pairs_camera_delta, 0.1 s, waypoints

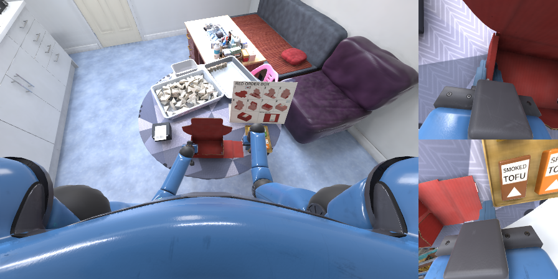R 256 55 942, 0 47 88, 100 2 -1, 0. L -119 42 964, 1 -15 99, 100 1 -1, 13. Base. Head 0 62. Camera 897, 0 -47 -88

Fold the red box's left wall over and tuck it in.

R: position x=-2 y=+0 z=+0 rotation rx=+0.1 ry=-0.5 rz=-0.7 grip=+1 | L: position x=-2 y=+3 z=+6 rotation rx=+0.4 ry=-0.2 rz=+0.5 grip=-4 | base forward=+0 left=+0 turn_left=+0.0 | head pan=-0.6 tilt=+0.0
